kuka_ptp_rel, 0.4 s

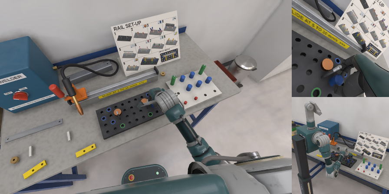R joints -1 17 -20 118 3 -75 21, 452 -105 60, 0 -1 -100, 100 9 0, 26, tips 14 25 125, 24 65 126, 5 67 126, -10 42 57, -22 42 52. Torso joints 845. Base. Head -9 59. Camera 119 -13 700, 50 -7 -86, -15 -99 0

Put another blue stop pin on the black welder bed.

PTP_REL {A1 2.56, A2 8.03, A3 4.32, A4 0.14, A5 15.62, A6 1.77, A7 -9.61}
GRIP(40.6)
SET_thumb({thumb_x 0.0, thumb_y -5.7, thumb_z -0.1})
SET_index({index_x -0.5, index_y 6.9, index_z 0.0})
SET_middle({middle_x 1.0, middle_y 8.6, middle_z -0.7})
SET_ring({ring_x 0.2, ring_y -2.2, ring_z 6.2})
SET_little({little_x -0.8, little_y -0.1, little_z 3.9})
